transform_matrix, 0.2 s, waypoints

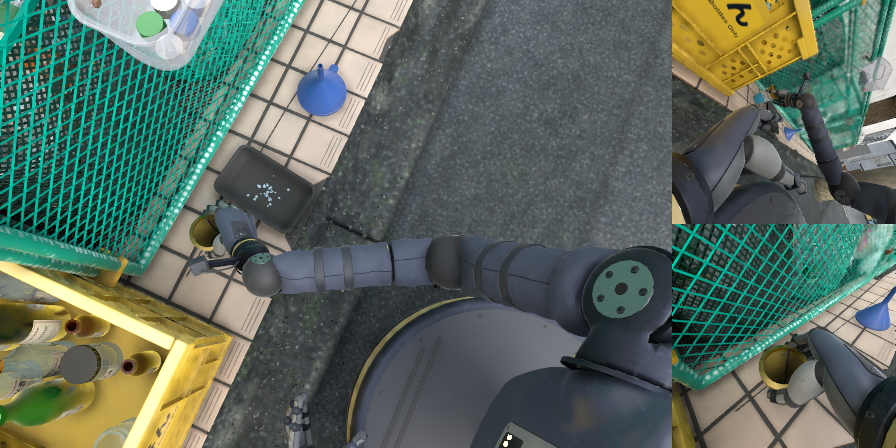R 655 -133 95, 50 28 -82, 48 -88 0, 56, tips 16 11 125, 21 82 126, 4 82 126, -13 78 121, -28 79 109. L 302 68 204, -1 -98 17, -98 4 19, 96, tips 15 12 123, 21 -106 124, 4 -106 125, -13 -107 122, -28 -104 102. Camera 359 -84 1058, 8 -17 -98, -91 -41 0
right matrix: 0.718 0.482 0.503 0.655 0.393 -0.876 0.278 -0.133 0.575 -0.002 -0.818 0.095; gripper: 0.056; thumb: 0.016 0.011 0.125; index: 0.021 0.082 0.126; middle: 0.004 0.082 0.126; ring: -0.013 0.078 0.121; little: -0.028 0.079 0.109
left matrix: 0.199 -0.980 -0.009 0.302 0.169 0.043 -0.985 0.068 0.965 0.195 0.174 0.204; gripper: 0.096; thumb: 0.015 0.012 0.123; index: 0.021 -0.106 0.124; middle: 0.004 -0.106 0.125; ring: -0.013 -0.107 0.122; little: -0.028 -0.104 0.102

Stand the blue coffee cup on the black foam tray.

right matrix: 0.718 0.482 0.503 0.656 0.393 -0.876 0.279 -0.133 0.575 -0.003 -0.818 0.102; gripper: 0.041; thumb: 0.015 0.021 0.124; index: 0.021 0.079 0.125; middle: 0.004 0.075 0.125; ring: -0.012 0.077 0.121
